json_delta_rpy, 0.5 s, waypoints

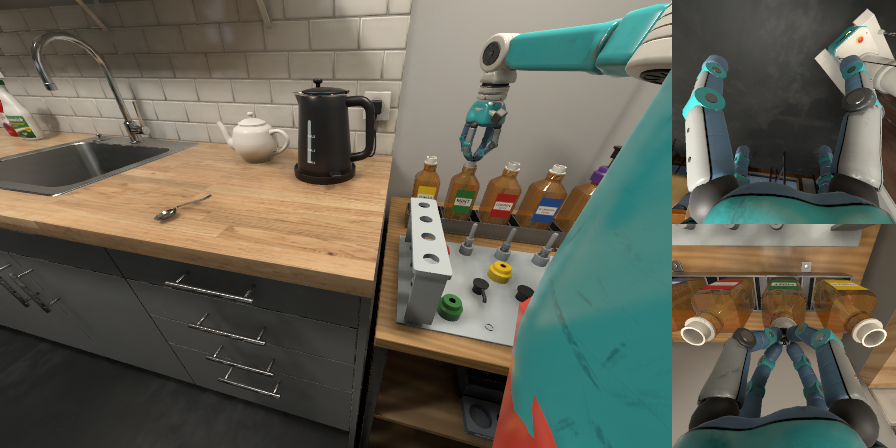R 298 -760 226, 0 -1 -100, 96 -27 0, 12, tips 0 -12 124, 13 0 123, 0 13 124, -12 0 124. L 507 315 291, 0 0 -100, 0 -100 0, 126, tips 0 73 123, 73 0 123, 0 -73 123, -73 0 123. Base. Head -47 33. Camera 137 -65 414, 57 -61 -54, -73 -68 0

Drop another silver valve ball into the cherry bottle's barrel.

{"right": {"position": {"x": 0.0, "y": 0.0, "z": 0.1}, "grip": 0.22, "thumb": {"thumb_x": 0.0, "thumb_y": -8.6, "thumb_z": -0.1}, "index": {"index_x": 7.5, "index_y": 0.0, "index_z": -0.5}, "middle": {"middle_x": 0.0, "middle_y": 7.6, "middle_z": -0.4}, "ring": {"ring_x": -8.8, "ring_y": 0.0, "ring_z": -0.2}}, "left": {"position": {"x": 0.0, "y": 0.0, "z": -0.1}}}
